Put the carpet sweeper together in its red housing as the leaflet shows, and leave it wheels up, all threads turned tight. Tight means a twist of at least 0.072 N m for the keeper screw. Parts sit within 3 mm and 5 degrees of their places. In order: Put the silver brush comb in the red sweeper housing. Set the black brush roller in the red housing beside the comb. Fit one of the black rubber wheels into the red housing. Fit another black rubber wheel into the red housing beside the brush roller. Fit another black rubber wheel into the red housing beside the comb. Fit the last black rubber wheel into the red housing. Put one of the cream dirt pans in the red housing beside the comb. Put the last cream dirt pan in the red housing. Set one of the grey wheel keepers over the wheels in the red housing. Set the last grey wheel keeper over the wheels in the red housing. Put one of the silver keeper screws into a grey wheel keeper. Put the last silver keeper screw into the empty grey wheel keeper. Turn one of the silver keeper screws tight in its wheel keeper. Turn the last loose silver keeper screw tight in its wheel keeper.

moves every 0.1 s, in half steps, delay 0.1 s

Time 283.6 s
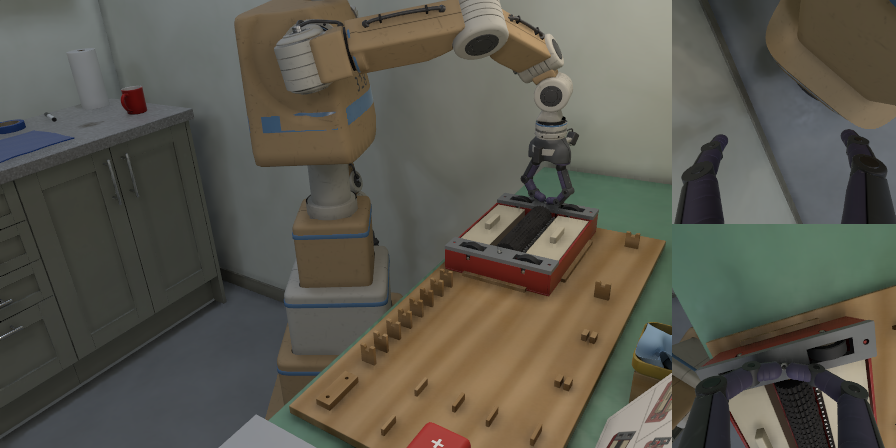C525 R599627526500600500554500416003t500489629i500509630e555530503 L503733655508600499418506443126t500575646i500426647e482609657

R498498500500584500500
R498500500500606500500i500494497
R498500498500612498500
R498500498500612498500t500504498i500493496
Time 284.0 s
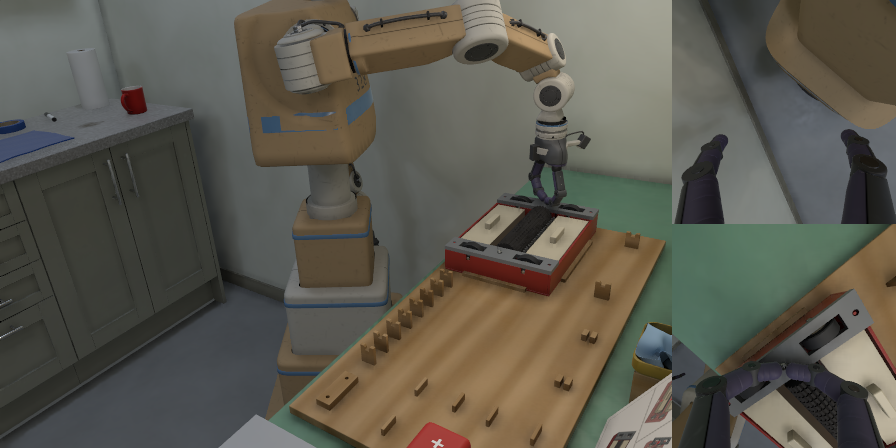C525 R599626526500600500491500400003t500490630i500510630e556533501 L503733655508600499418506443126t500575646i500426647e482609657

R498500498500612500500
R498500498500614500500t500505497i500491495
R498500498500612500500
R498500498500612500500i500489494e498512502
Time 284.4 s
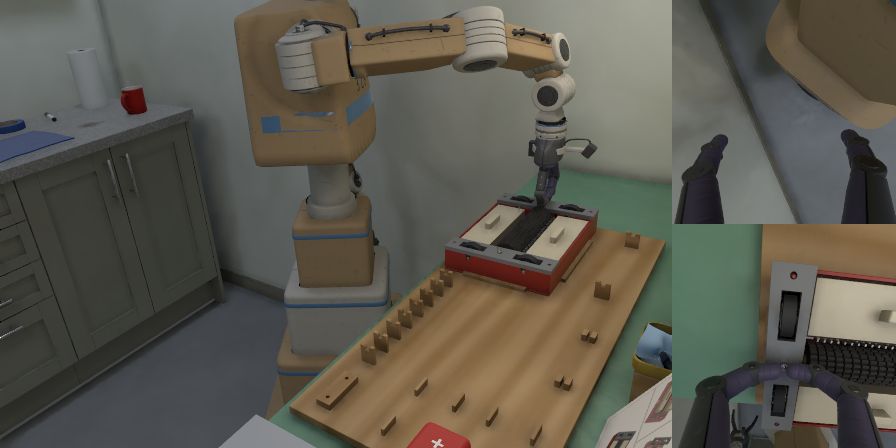C525 R599626526500600500429500429003t500490630i500510630e556538500 L503733655508600499418506443126t500575646i500426647e482609657

R498500498500612500500e500504502 Le504500498
R496500498500612500500t500506496i500488493e500500502
R498500498500612500500
R498500498500612500500t500508495i500486492e498504504
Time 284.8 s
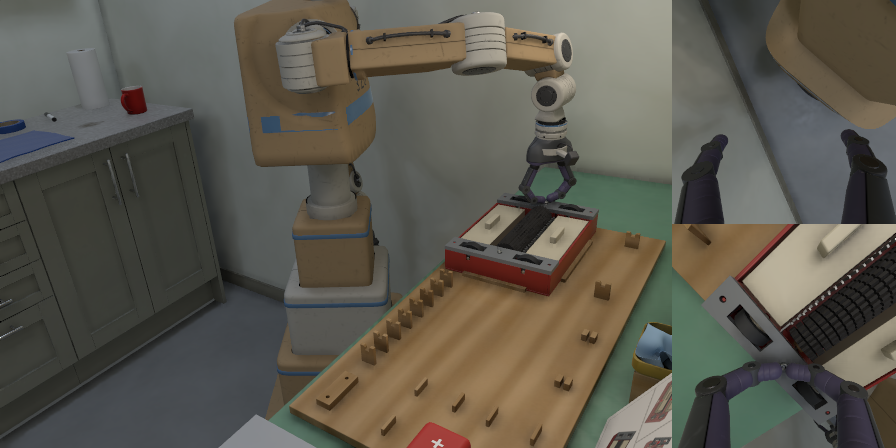C525 R599627526500600500401500511003t500490629i500510630e556538501 L503733655508600499418506443126t500575646i500426647e483609657

R496500498500612500500e500498502
R496500498500612500500t500509495i500485491
R496500498500612500500e500502502
R496500498500612500500t500510494i500484490
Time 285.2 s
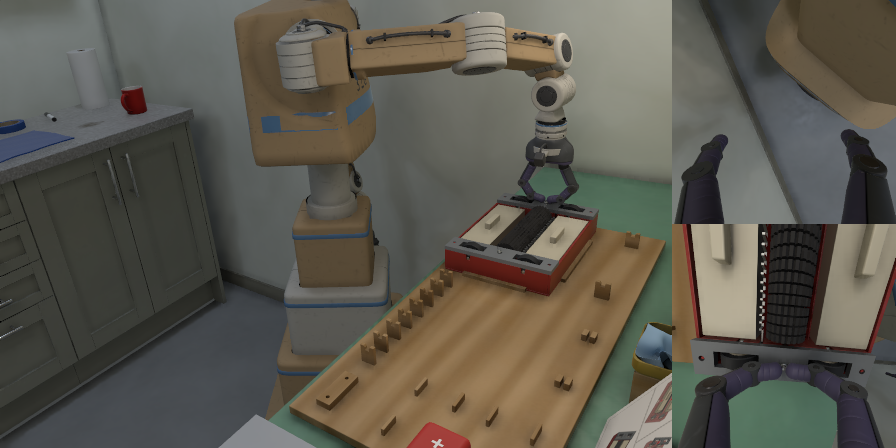C525 R599627526500600500430500571003t500490630i500509630e556538500 L503733655508600499418506443126t500575646i500426647e482609657

R496500498500612500500i500483489e500498504
R496500498500610500500e498498504
R496500498500612500500t500511493i500481488e500498504
R496500498502610500500
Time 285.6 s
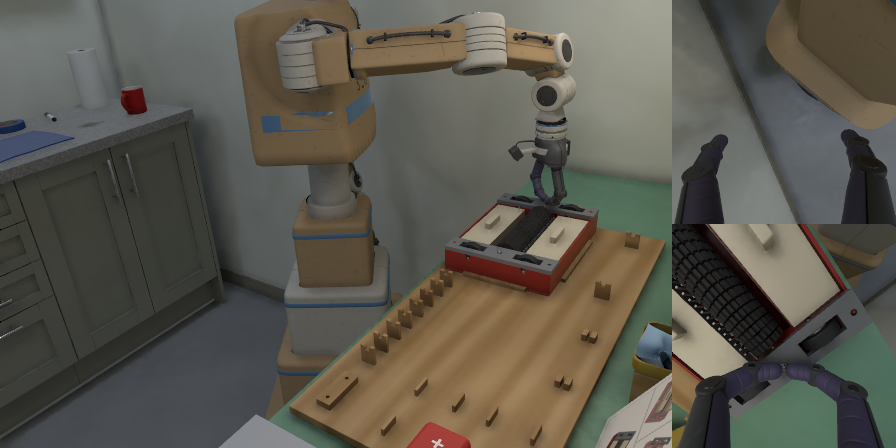C525 R599627526500600499512501599003t500490630i500509630e556538501 L503733655508600499418506443126t500575646i500426647e483609657

R496500498502610500500t500512492i500480486e500502498
R496500498500612500500e500496504
R496500498500612500500t500513491i500479485
R496500498500614500500e500504502
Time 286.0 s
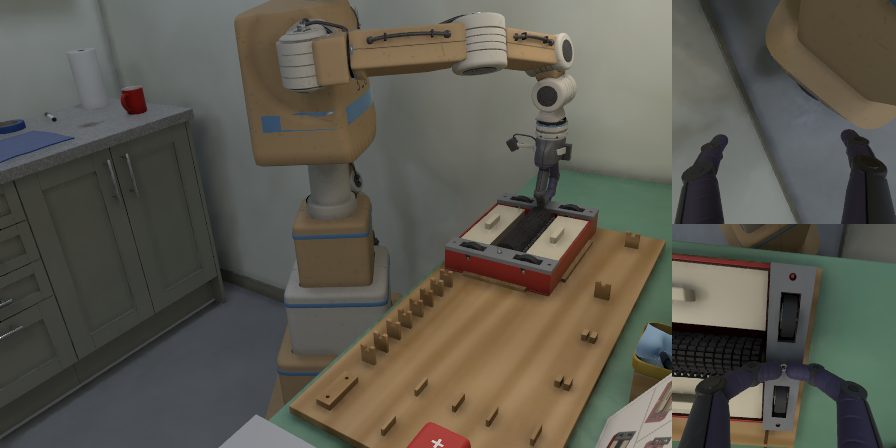C525 R599627526500600500578500562003t500490630i500509631e556538501 L503733655508600499418506443126t500575646i500426647e482609657

R496500498500612500500i500478484e500500504
R496500498500610500500
R496500498500604500500
R496500498500566500500
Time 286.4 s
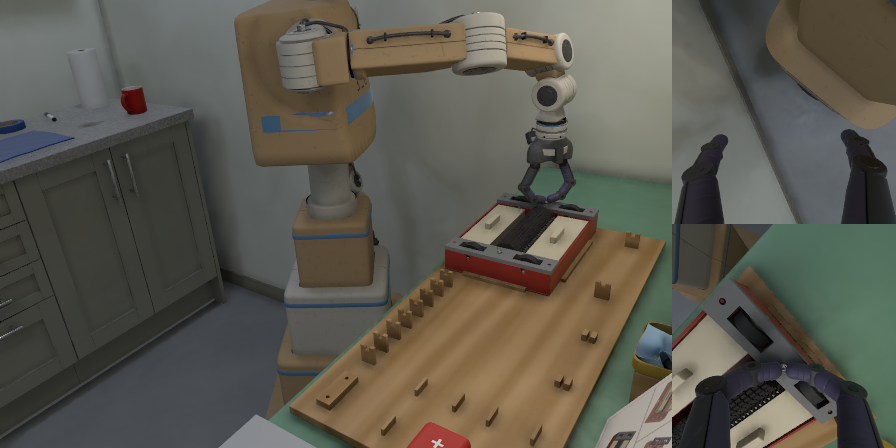C525 R599627526500600500599500489003t500490630i500509631e556539501 L503733655508600499418506443126t500575646i500426647e482609657

R496500498500528500500
hold
hold
Rt500510493i500483488
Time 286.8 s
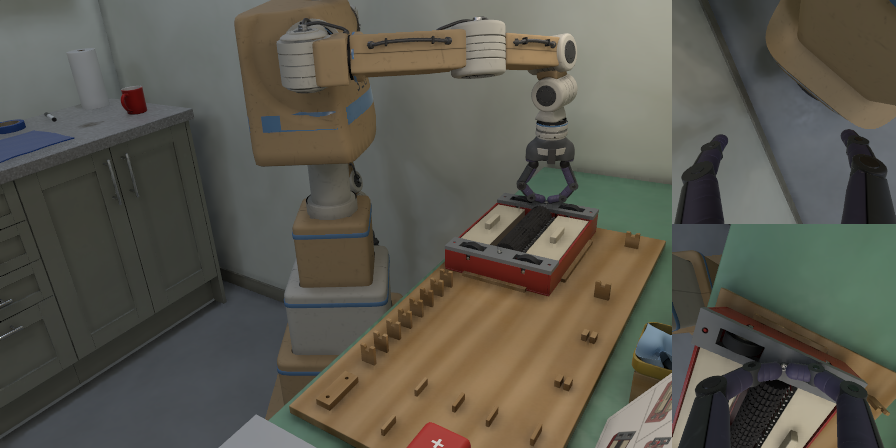C525 R599627526500600500597500477003t500490630i500510630e556540501 L503733655508600499418506443126t500575646i500426647e482609657

Rt500504498i500493497
Rt500499500i500501500
Rt500497500i500503500
Rt500495500i500505500
hold
Ri500503500
hold
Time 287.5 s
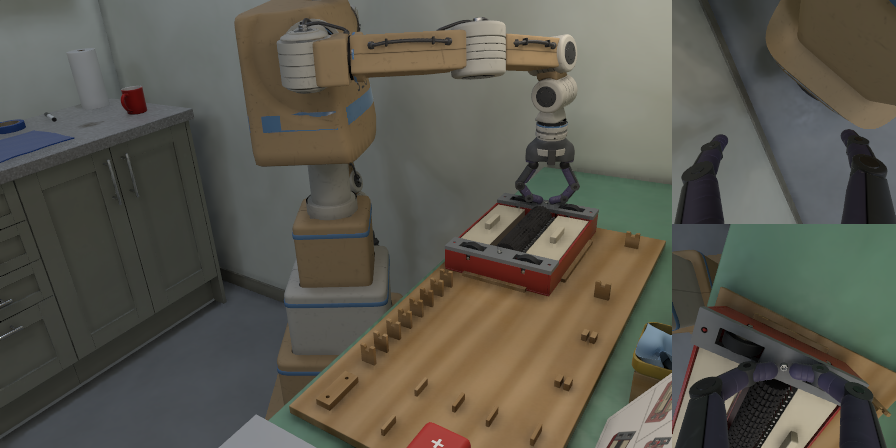C525 R599627526500600500597500477012t500485630i500514631e556540501 L503733655508600499418506443126t500575646i500426647e482609657

R496498500500492498500
R498498500500456498500
R498496498500416500500e500482504
R498496500500394500500
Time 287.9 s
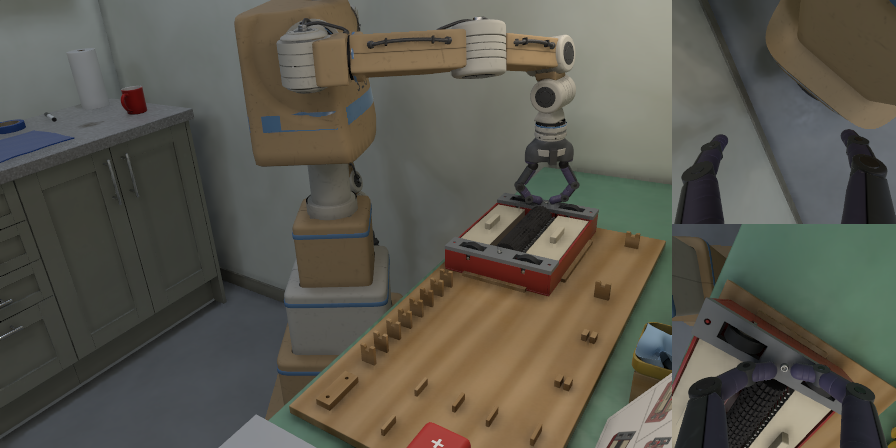C525 R599627526500600500600500505013t500485630i500514631e556539500 L503733655508600499418506443126t500575646i500426647e482609657

R496498500500388500500
R496498498500390500500
R498496498500388500500
R498498498500388500500e500476508
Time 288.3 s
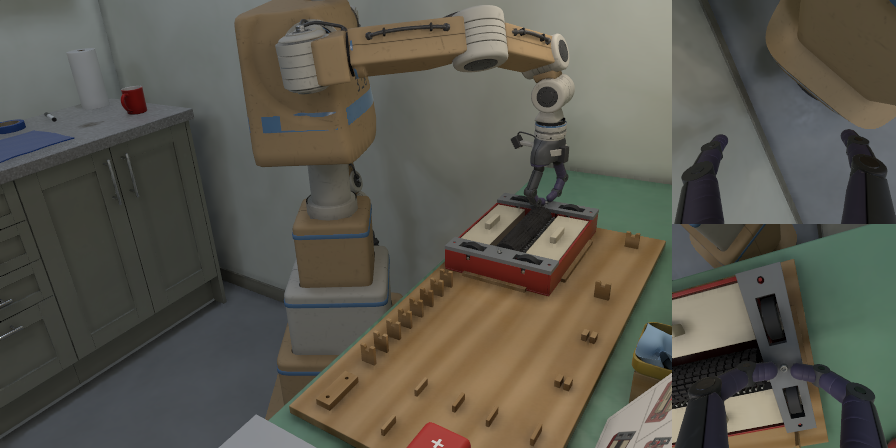C525 R599627526500600500566500575012t500486629i500514631e556535501 L503733655508600499418506443126t500575646i500426647e482609657

R498498498500390500500t500499501
R496500496500390502500e502492506
R496498498500388500500t500499501
R496498500500388500500e500502502
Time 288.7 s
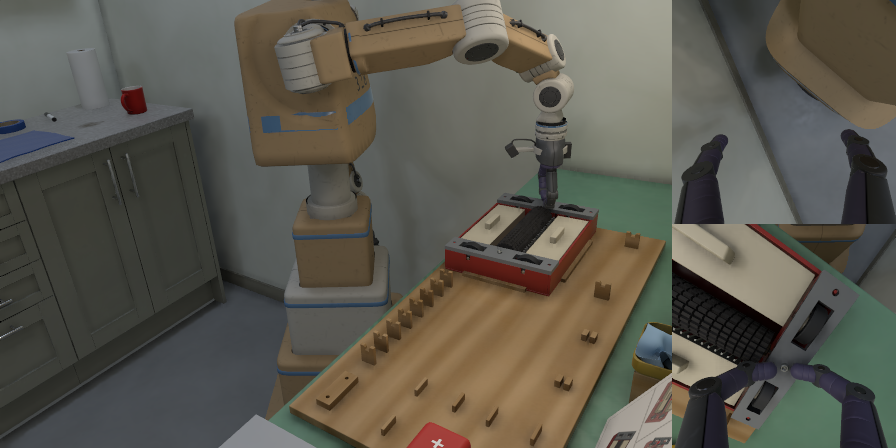C525 R599627526500600500484500599013t500484630i500514631e556531502 L503733655508600499418506443126t500575646i500426647e482609657

R498496498500388500500e500506502
R498498498500388500500e500510500
R498498498500388500500
R496498500500390500500e502498502
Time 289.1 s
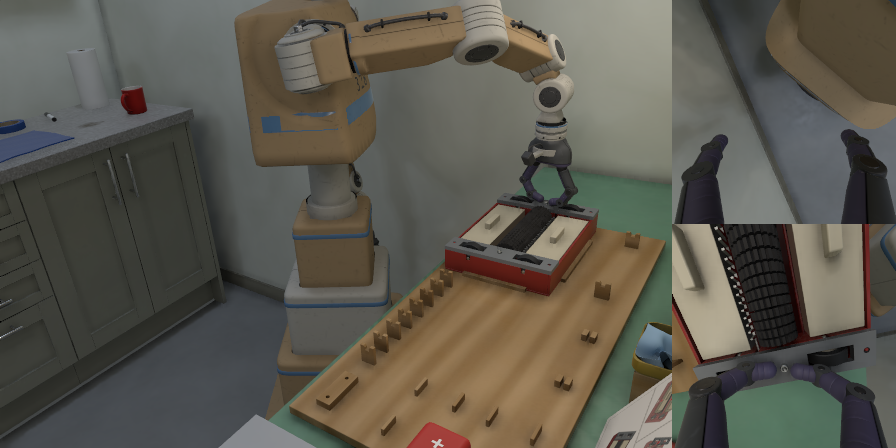C525 R599627526500600500425500566014t500484630i500514631e556532502 L503733655508600499418506443126t500575646i500426647e482609657

R496496500500390500500e500504502
R498498498500390500500
R498498498500388500500e500502504
R498496498500388500500e502506500
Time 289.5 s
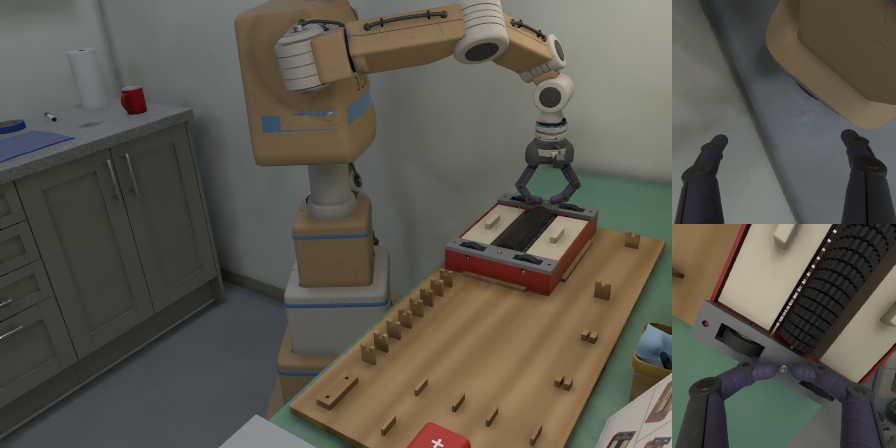C525 R599627526500600500400500493014t500484630i500514631e556531502 L503733655508600499418506443126t500575646i500426647e483609657

R498498498500390500500
R496498498500388500500e500502502
R496496500500388500500
R498498498500390500500e502504502
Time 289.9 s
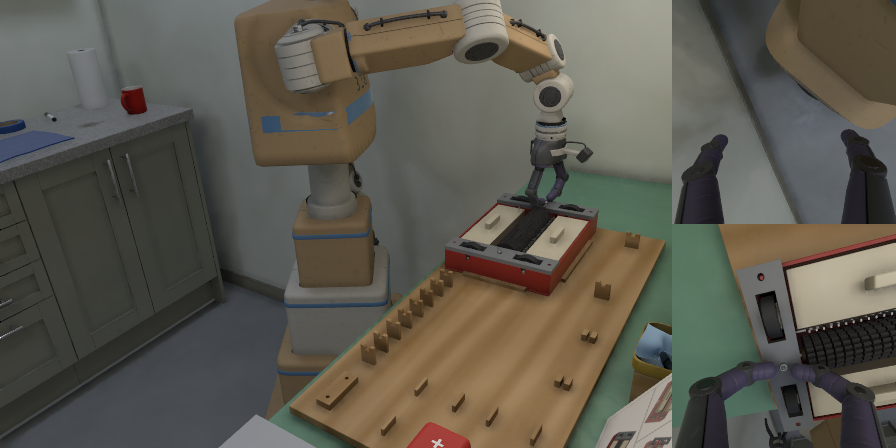C525 R599627526500600500434500425013t500484630i500514630e556531502 L503733655508600499418506443126t500575646i500426647e483609657

R498500498500388500500i500501501e502506500
R498500496502390500500e500506496 Le498502502
R496498498502390500500i500501501e500500498
R498496500500390500500e502498504
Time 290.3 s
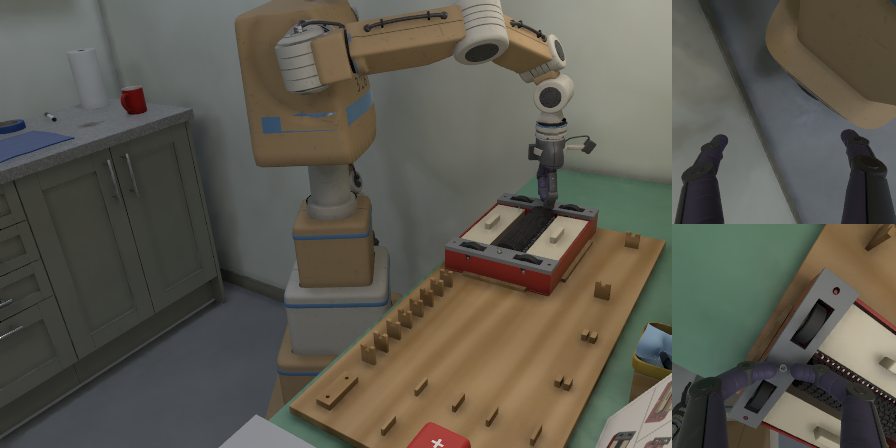C525 R599627526500600500507500400014t500484630i500514631e556531502 L503733655508600499418506443126t500575646i500426647e482609657

R498498498500398500500
R498498498500434500500
R498496498500474498500
hold
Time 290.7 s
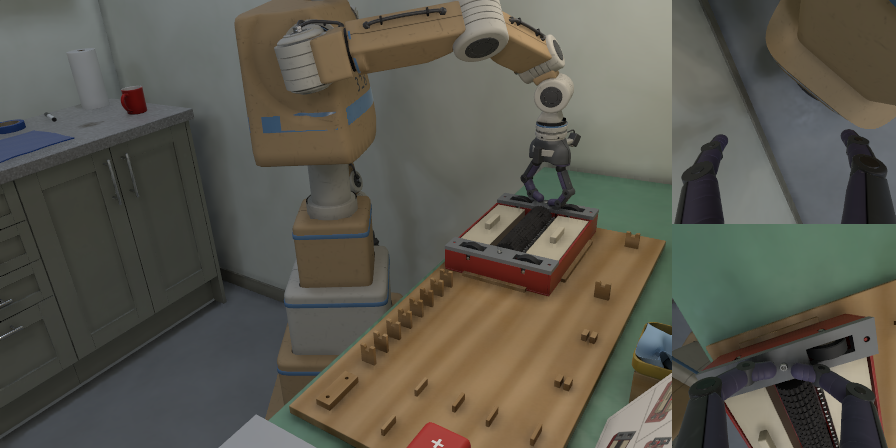C525 R599627526500600500554499416014t500484630i500515631e556530502 L503733655508600499418506443126t500575646i500426647e482609657

hold
Rt500506500i500495500
hold
Ri500494500
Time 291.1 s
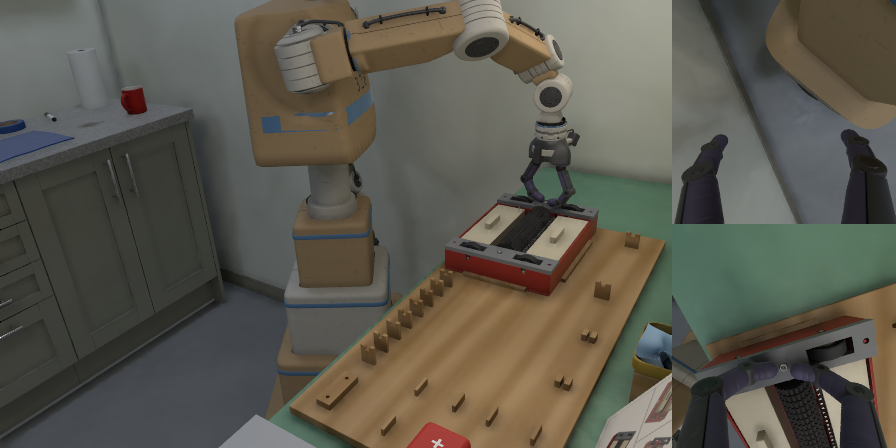C525 R599627526500600500554499416007t500488630i500512631e556530502 L503733655508600499418506443126t500575646i500426647e482609657

Rt500499500i500494500
Rt500499499i500499499
Rt500503497i500495496
R496498500500506500500
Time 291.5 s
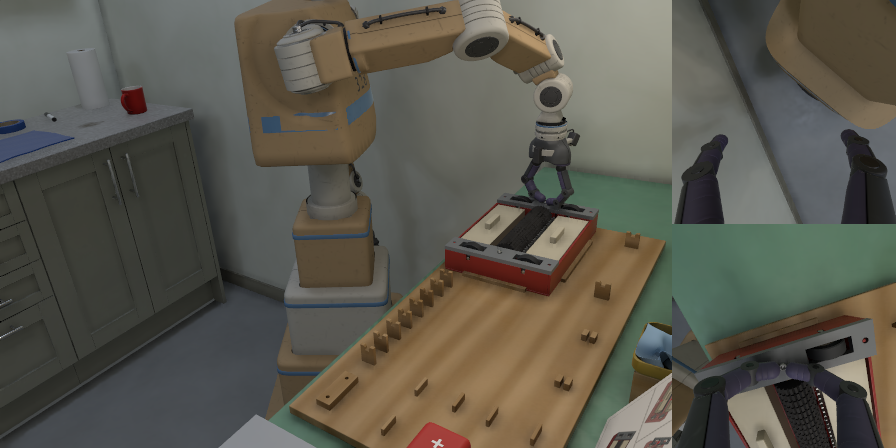C525 R599627526500600500553499415004t500488630i500509631e555530502 L503733655508600499418506443126t500575646i500426647e482609657

R496498500500544500500i500495497
R496500500502584500500t500503499
R498500500502608500500i500494497
R498500500500610500500t500504499i500493497
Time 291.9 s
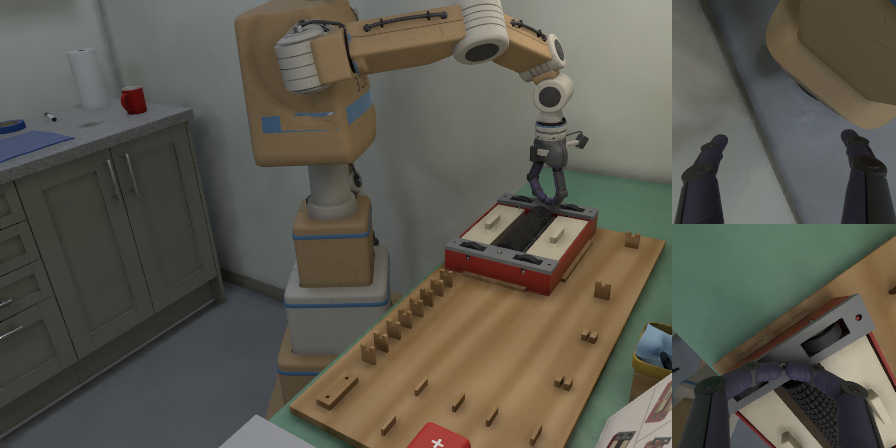C525 R599627526500600500509500400003t500489629i500509630e556533501 L503733655508600499418506443126t500575646i500426647e482609657

R498500500500614500500t500504498i500492496
R498500498500612500500
R498500498500612500500t500505497i500490495
R498500498500614500500
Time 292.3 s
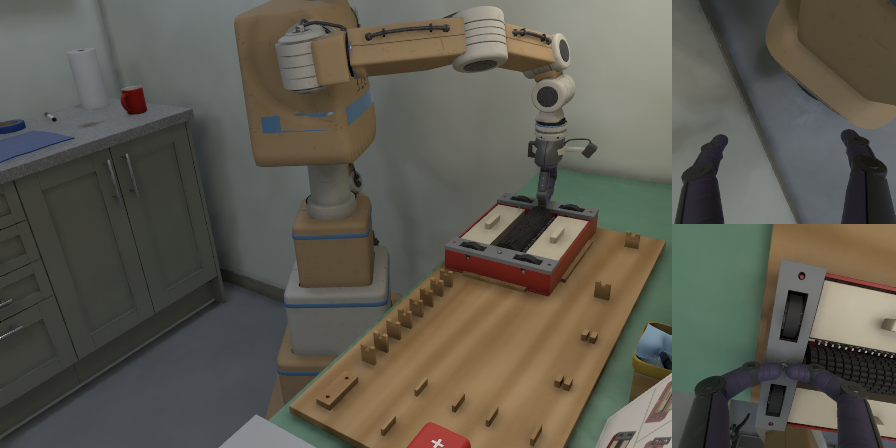C525 R599627526500600500435500424003t500489630i500509630e556537500 L503733655508600499418506443126t500575646i500426647e482609657

R498500498500614500500t500507496i500489494e502508504
R498500498500612500500
R498500498500610500500i500487493e502500504
R498500496500612500500e500498502
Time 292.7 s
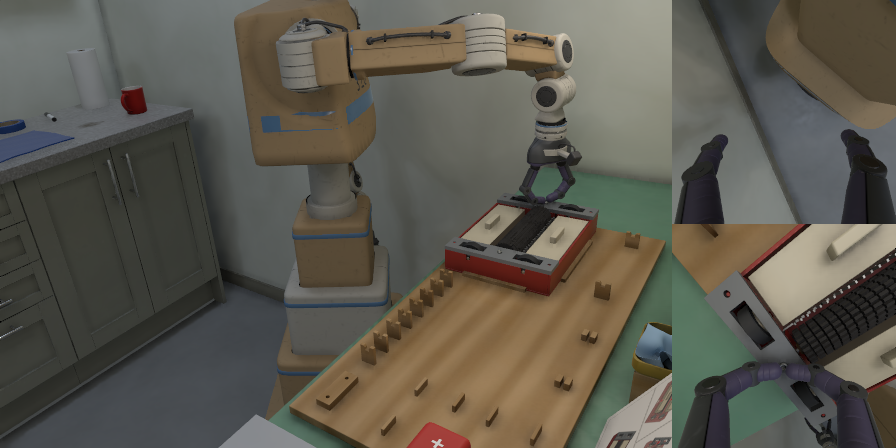C525 R599627526500600500400500492003t500489629i500509630e556538500 L503733655508600499418506443126t500575646i500426647e483609657

R498500496500612500500t500508495i500486492
R498500496500610500500e500502502
R496500496500612500500t500510494i500484490
R496500496500610500500e500498500
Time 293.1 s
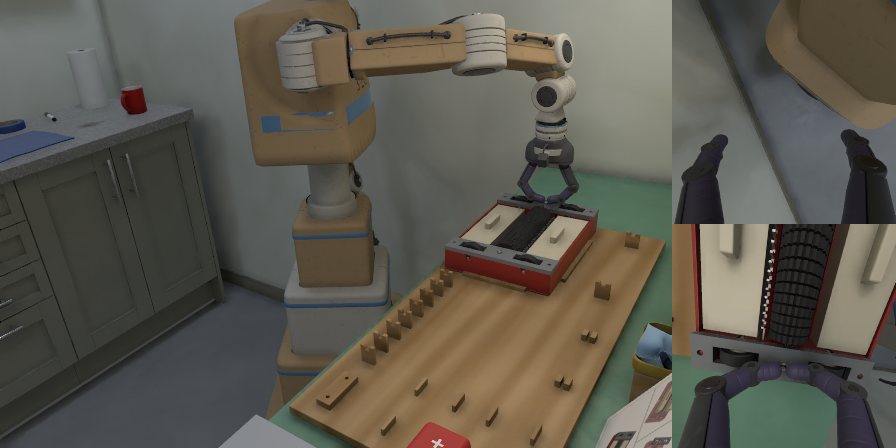C525 R599627527500600500424500565003t500489630i500509630e556538500 L503733655508600499418506443126t500575646i500426647e483609657

R496500496500612500500e502496502
R496500496500614500500t500511493i500482489
R496500496500612500500e500504502
R496500496500614500500t500512492i500481487e502502504
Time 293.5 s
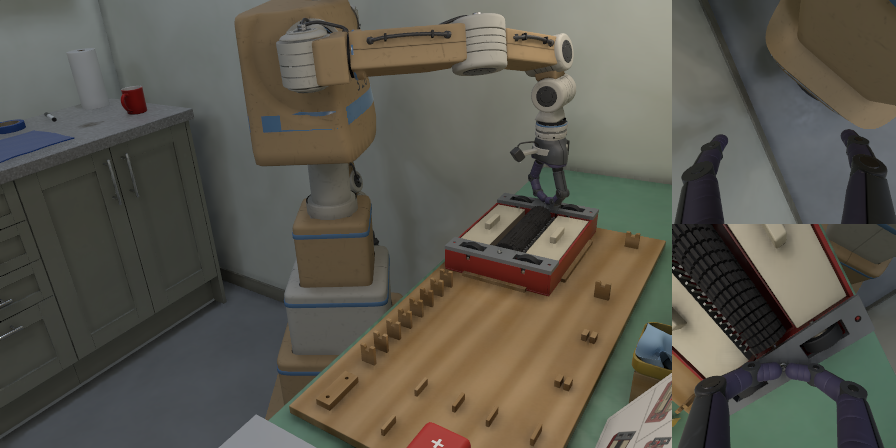C525 R599627526500600500494500600003t500490630i500509630e556538500 L503733655508600499418506443126t500575646i500426647e482609657

R494500496500612500500e502498502
R494500498500612500500t500513491i500479486
R494500498500612500500e502502504
R494500498500610500500i500478485e502498504
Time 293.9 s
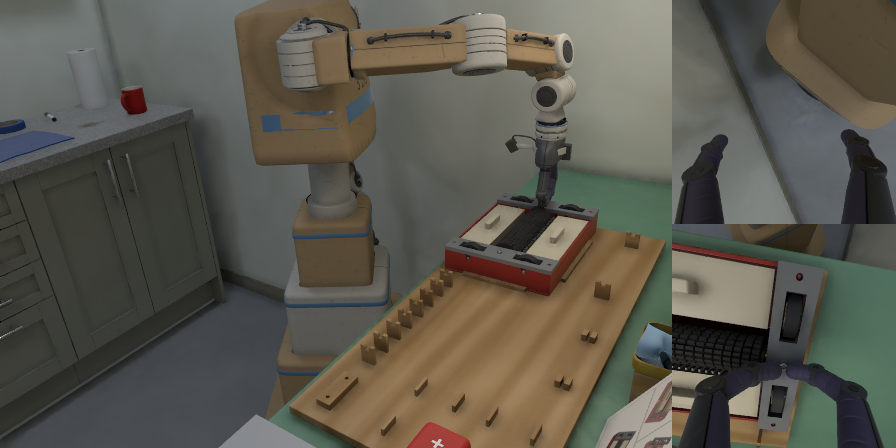C525 R599627526500600500566500575003t500490630i500509631e556538500 L504733655508600499418506443126t500575646i500426647e483608657

R494500498502612500500e502498500
R494500498502612500500 Le502500500
R496500498500612500500e500508504
R496500498500604500500
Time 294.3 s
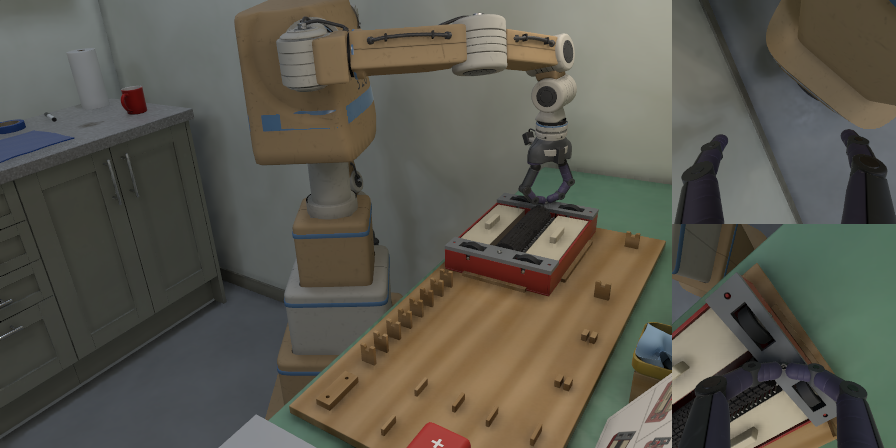C525 R599627526500600500600500496003t500490630i500509631e556539500 L503733655508600499418506443126t500575646i500426647e482609657

R496500498500566500500
hold
R496500498500504500500
hold
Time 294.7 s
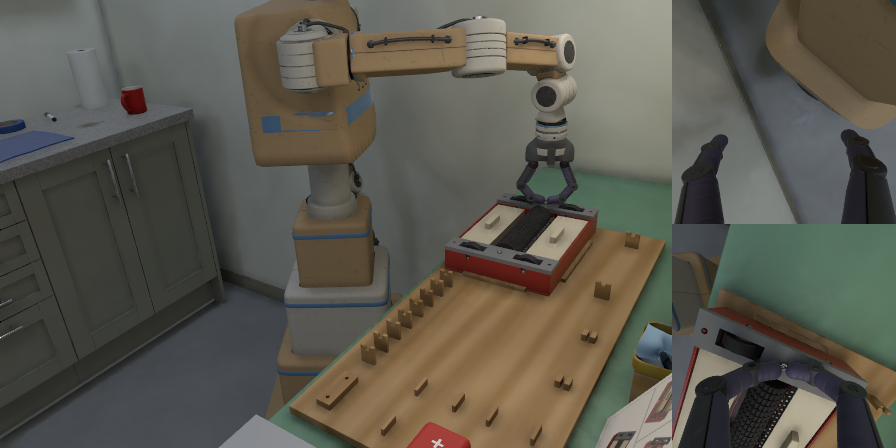C525 R599627526500600500597500475003t500490630i500509631e556540500 L503733655508600499418506443126t500575646i500426647e482609657

Rt500510493i500483489
Rt500504498i500494497
Rt500499500i500501500
Rt500496500i500503500
Rt500494500i500505500
Rt500496500
hold
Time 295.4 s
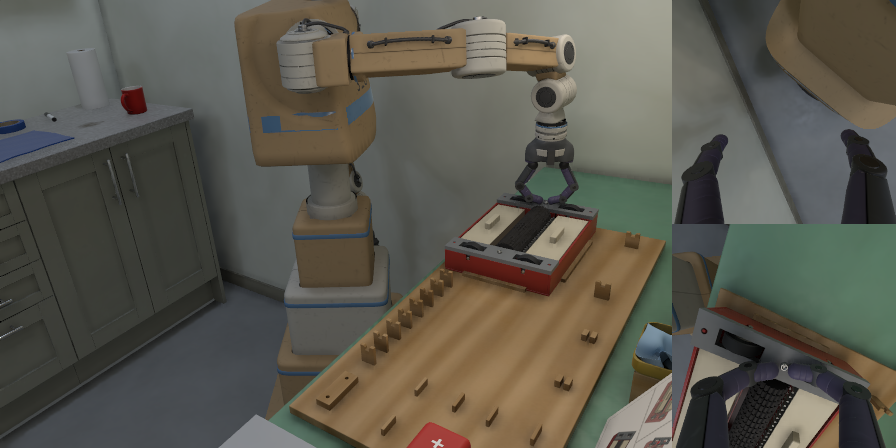C525 R599627526500600500597500476012t500485630i500514631e556540500 L503733655508600499418506443126t500575646i500426647e482609657

hold
R498498500500492500500i500501500
R498498500500456500500e498486506
R498498500500416500500
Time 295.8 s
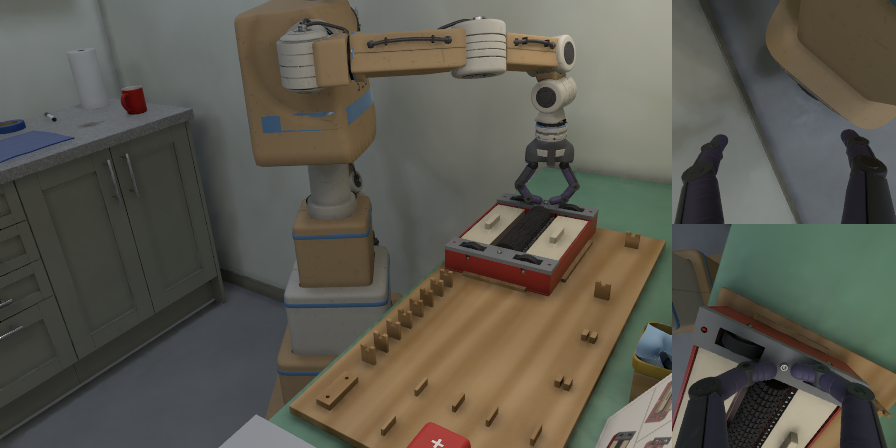C525 R599627526500600500599500487013t500485630i500514631e556539501 L503733655508600499418506443126t500575646i500426647e482609657

R496496498500394500500
R496496498500388500500
R498498498500390500500
R498498498502388500500
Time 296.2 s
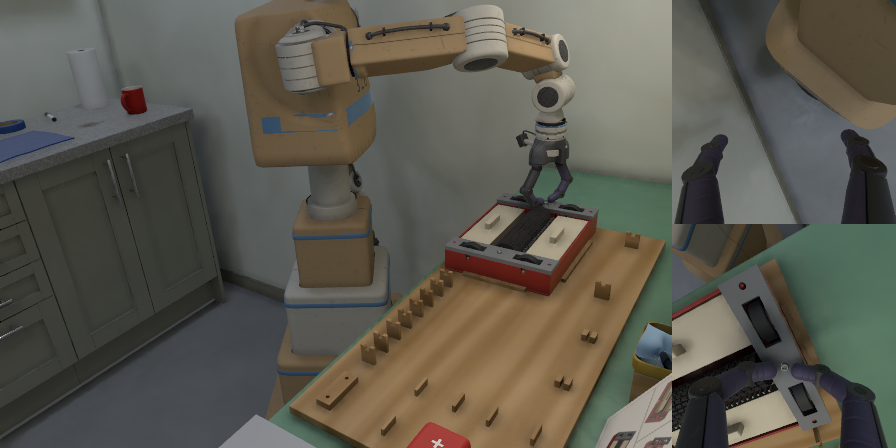C525 R599627526500600499580500560013t500485629i500515631e556535501 L503733655508600499418506443126t500575646i500426647e482609657

R498498498502388500500t500499501
R498500496500386500500
R496500498500390500500t500498502e502492504
R496500498500390500500e502504500
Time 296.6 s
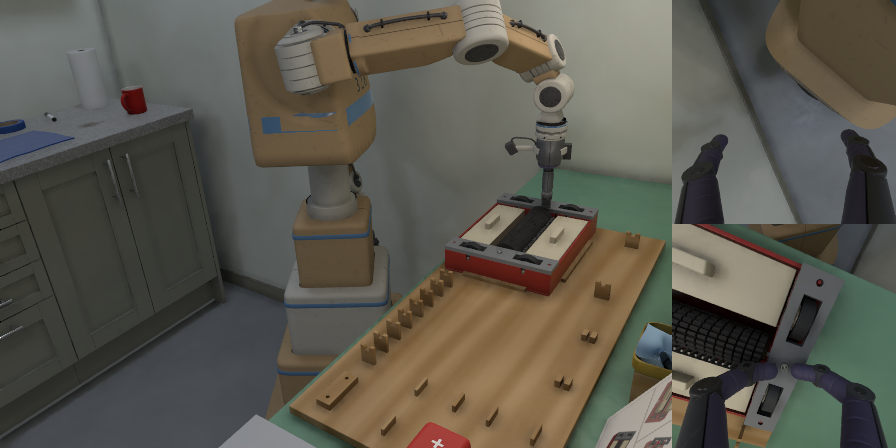C525 R599627526500600500514500599013t500485630i500515631e556532502 L503733655508600499418506443126t500575646i500426647e482609657

R498498498500388500500
R498498498500388500500e502504502
R498498500500388500500t500501500e502506500
R496498498500388500500 Le500500500
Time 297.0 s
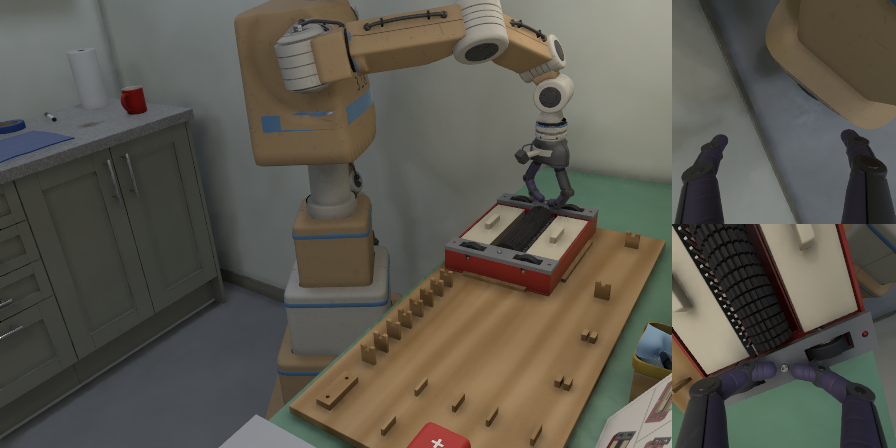C525 R599627526500600500439500580014t500484630i500515631e556532502 L503733655508600499418506443126t500575646i500426647e482609657

R496498500500388500500e502500502
R498496500500386500500t500499500e502504502
R498500498500386500500e500512500
R498496498500388500500
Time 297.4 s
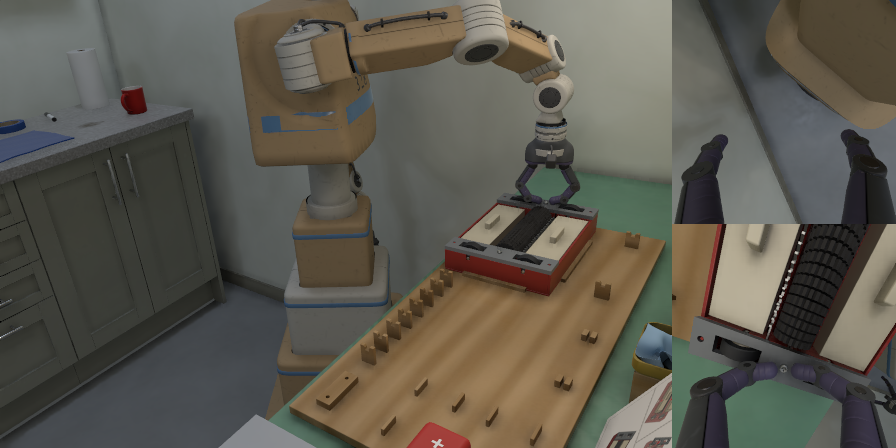C525 R599627526500600500401500513013t500485630i500515631e556532502 L503733655508600499418506443126t500575646i500426647e482609657

R496498498500388500500e500500502
R496498500500390500500e502502502
R498498498500388500500e502506500
R498498498500390500500
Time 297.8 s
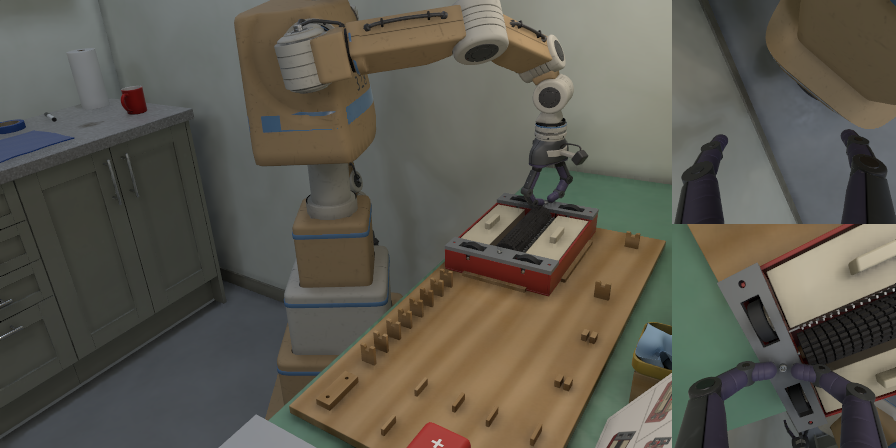C525 R599627526500600500421500438013t500484630i500514630e556532502 L503733655508600499418506443126t500575646i500426647e483608657

R498500498500388500500e500506502
R498500498502388500500
R498500496502390500500e500500498
R498498498500390500500e502500502
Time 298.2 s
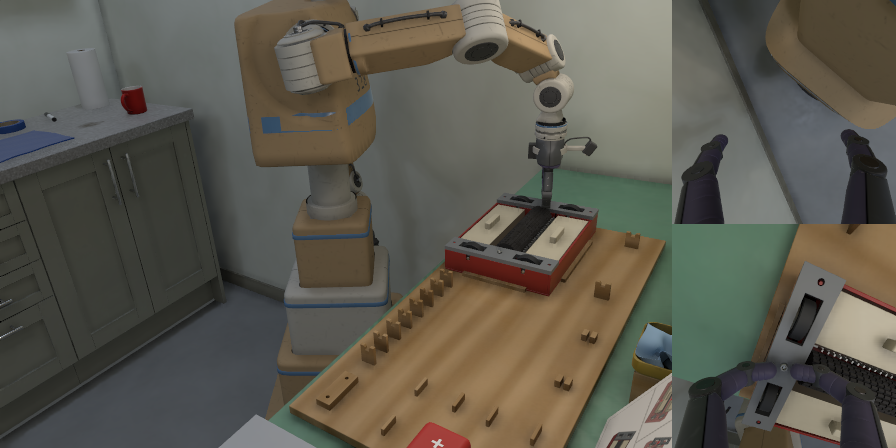C525 R599627526500600500488500401013t500484630i500514630e556531502 L503733655508600499418506443126t500575646i500426647e482609657

R498498498500388498500
R496498500500396500500
R496496498500430500500
hold
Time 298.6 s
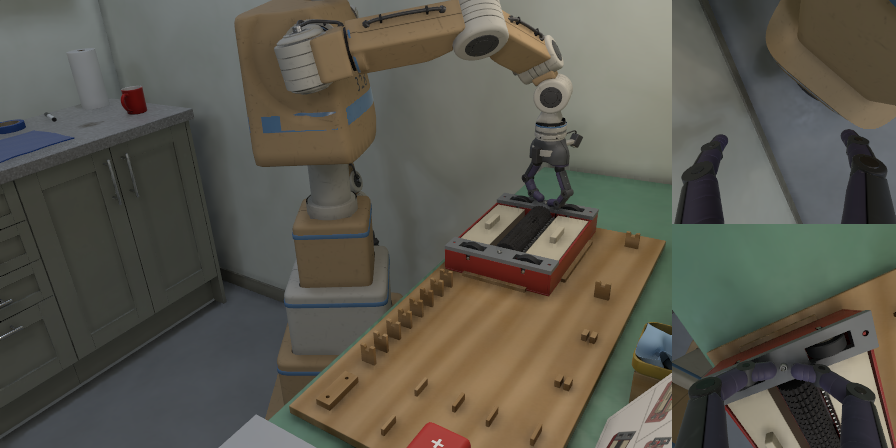C525 R599627526500600499553499415014t500484630i500515631e555529503 L503733655508600499418506443126t500575646i500426647e482609657

R498498498502496500500
hold
hold
Rt500505500i500495500
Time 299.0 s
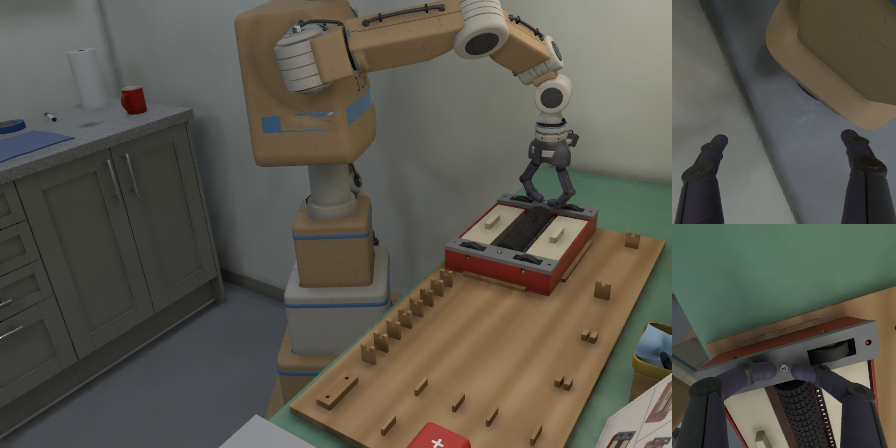C525 R599627526500600500555500416014t500484630i500515631e555529503 L503733655508600499418506443126t500575646i500426647e482609657

hold
Rt500505500i500495500
Rt500504500i500495500
Rt500500499i500497498
Rt500501498i500495497
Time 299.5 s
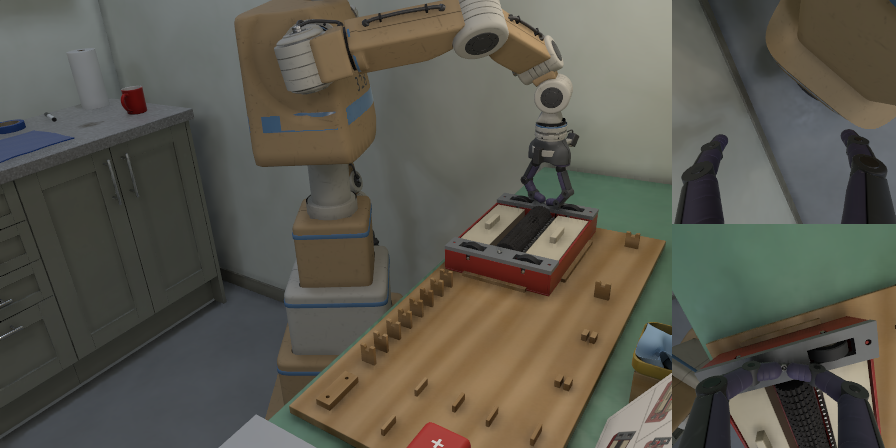C525 R599627526500600500555500416004t500489630i500510631e555529503 L503733655508600499418506443126t500575646i500426647e482609657

R498498498500506500500t500503498i500494497
R498498500500542500500
R498498500500584500500t500503499
R498498498500608500500i500494497
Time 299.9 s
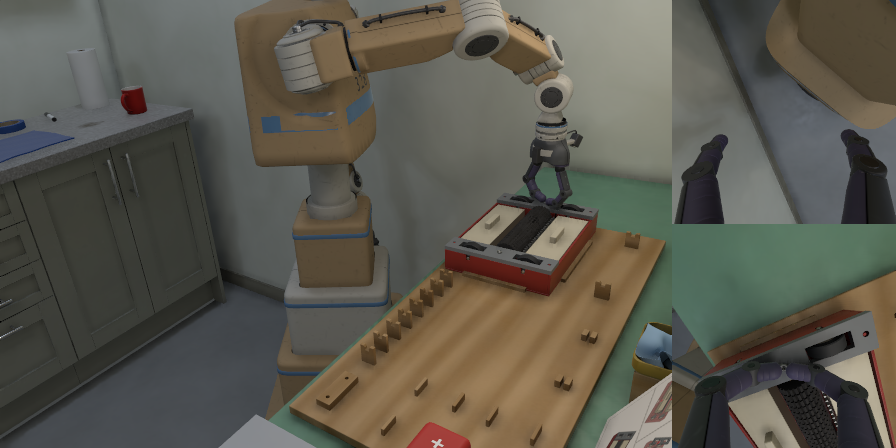C525 R599627526500600500528500404003t500490629i500510631e556531502 L503733655508600499418506443126t500575646i500426647e482609657

R498500498500610500500i500493496
R498500498500612500500t500504498i500492496
R498500498500610500500
R498500498498610500500t500505497i500491495
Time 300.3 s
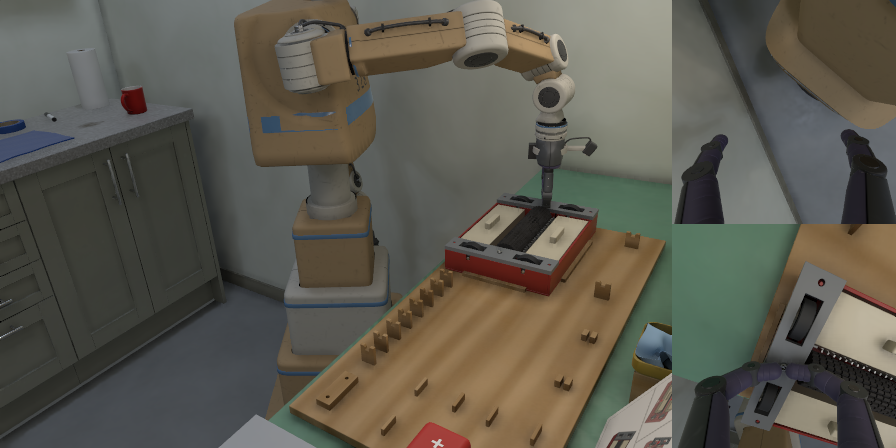C525 R599627526500600500453500412003t500489630i500509631e556535501 L503733655508600499418506443126t500575646i500426647e482609657

R496500500498610500500
R498502500500610500500t500506496i500490494
R498500500502610498500e502508496
R498500498500612498500t500507496i500488493
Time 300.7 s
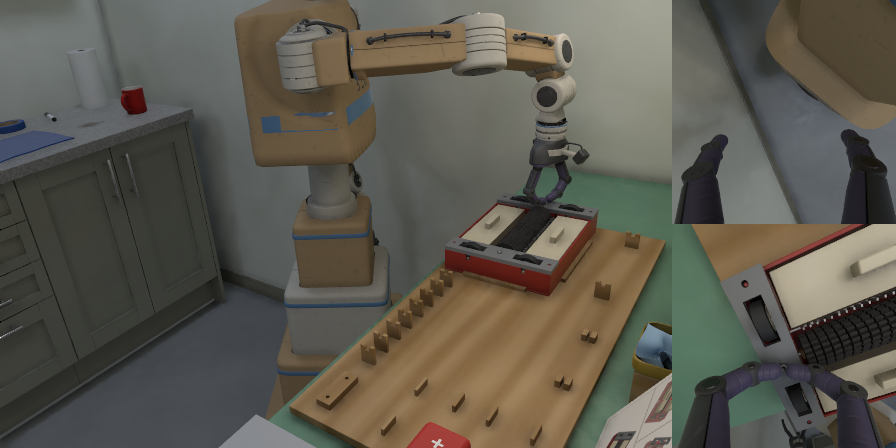C525 R599627526500600500402500481003t500490630i500509630e556538500 L503733655508600499418506443126t500575646i500426647e482609657

R498500498500612500500e502500504
R498500498500610500500t500508495i500486492e500500504
R498500498500608500500e500498504
R498500498500612500500t500509495i500485491e498500504
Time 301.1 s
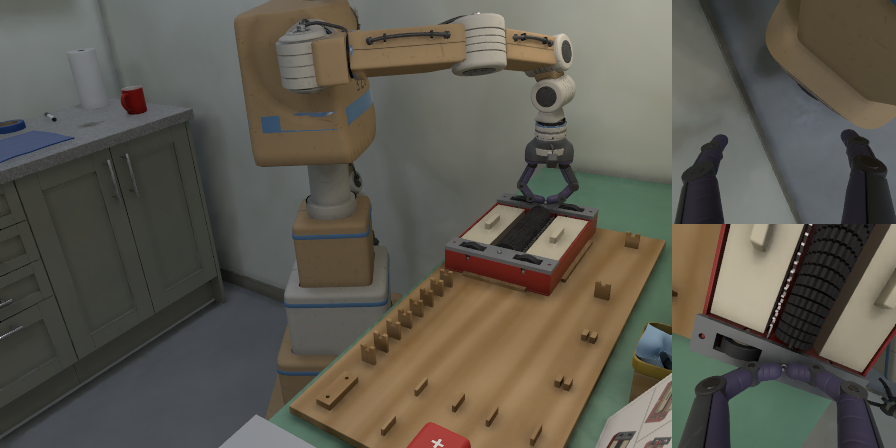C525 R599627526500600500417500556003t500490630i500509630e556538500 L503733655508600499418506443126t500575646i500426647e483609657

R498500498500610500500
R498500498500610500500t500510494i500484490e502502504
R498500498500608500500i500483489e498498504
R498500498500608500500e500496504
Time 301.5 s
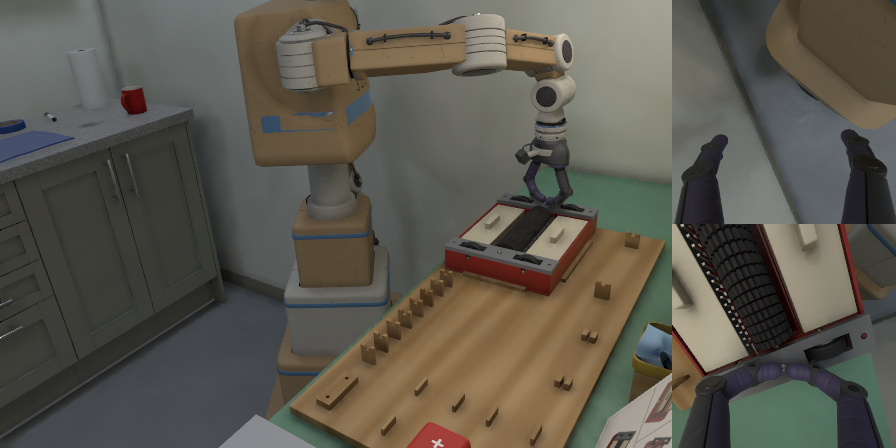C525 R599627526500600500481500598003t500490630i500509630e556538501 L503733655508600499418506443126t500575646i500426647e482609657

R498500498500612500500t500511493i500481488
R498500496500612500500e500502502
R498500496500612500500t500512492i500480487e500502502
R498500496500610500500e500498502
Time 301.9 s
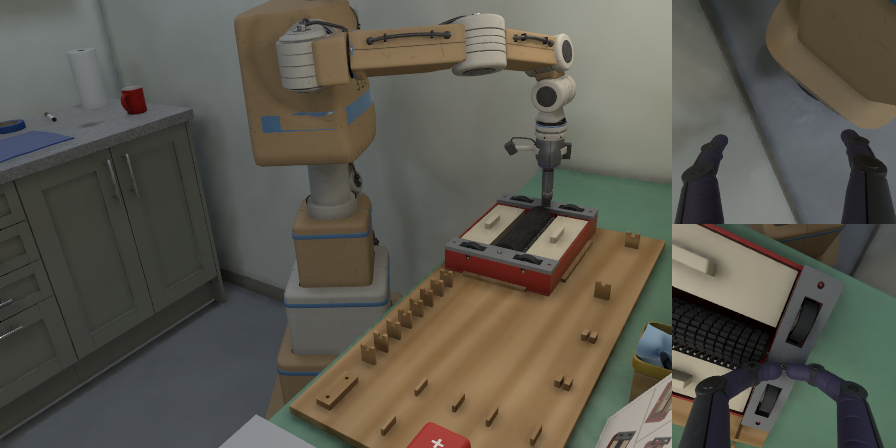C525 R599627527500600500555500583003t500490630i500509630e556538501 L503733655508600499418506443126t500575646i500426647e482609657

R498500496500612500500t500513491i500479485
R498500496500612498500e502502498
R496500496500610498500i500478484e502498498
R496500496500610500500 Le498500502
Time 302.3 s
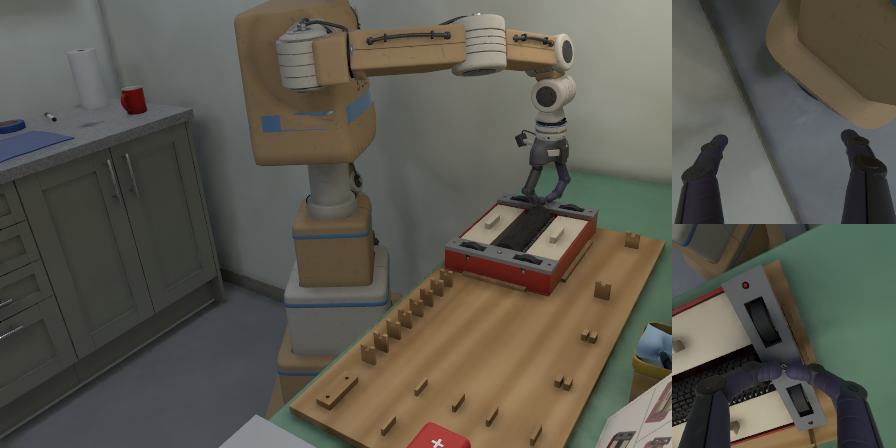C525 R599627527501600500596500529003t500490630i500509631e556538500 L503733655508600499418506443126t500575646i500426647e484608656

R496502496500604500500e502510502
R496500498500568500500
R496500496500528500500
hold
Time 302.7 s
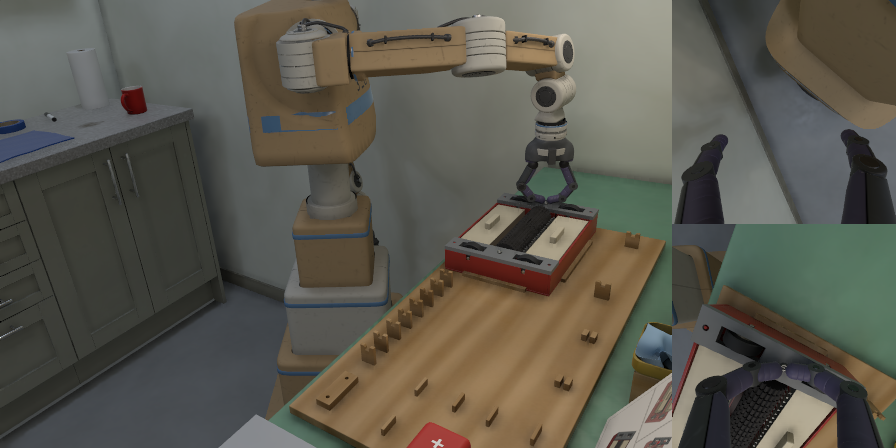C525 R599627526500600500598500479003t500490630i500509631e556539500 L503733655508600499418506443126t500575646i500426647e482609657

hold
Rt500510493i500483489
Rt500504498i500493497
Rt500499500i500501500
Rt500496500i500503500
Rt500495500i500505500
hold
Ri500503500
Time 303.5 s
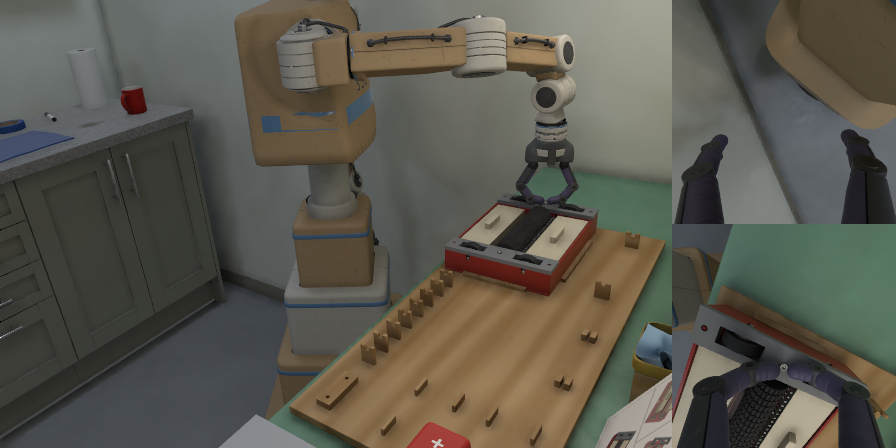C525 R599627526500600500598500479010t500486630i500512631e556539500 L503733655508600499418506443126t500575646i500426647e482609657

R498498500i500502500
R498498500500492500500
R496498500500458500500
R496498500500418500500
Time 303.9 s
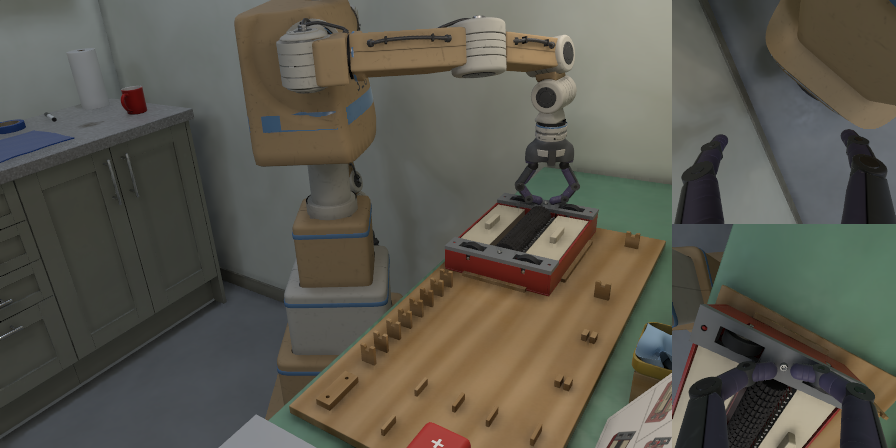C525 R599627526500600500599500484013t500485630i500514630e556539501 L503733655508600499418506443126t500575646i500426647e482609657

R498498498500394500500
R498498498500390500500
R498498498500392500500
R498498498500392500500e500474508
